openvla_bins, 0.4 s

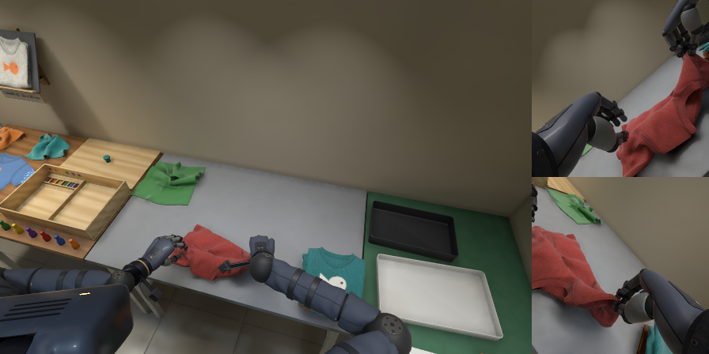R -29 261 996, 0 59 81, -8 -81 59, 0, tips 16 43 123, 21 57 126, 4 53 125, -13 48 122, -28 50 109. L -282 250 1019, 29 24 93, -43 90 -10, 14, tips 13 -32 124, 23 -62 126, 4 -61 125, -13 -61 121, -27 -62 109. Base. Camera 1020, -2 -69 -72

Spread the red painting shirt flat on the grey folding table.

128 128 128 128 128 128 0 128 128 128 128 128 128 128 128 128 128 128 128 128 128 128 130 145 125 145 128 114 88 128 133 128 127 123 128 128 122 128 128 122 128 128 121 128 128 128 128
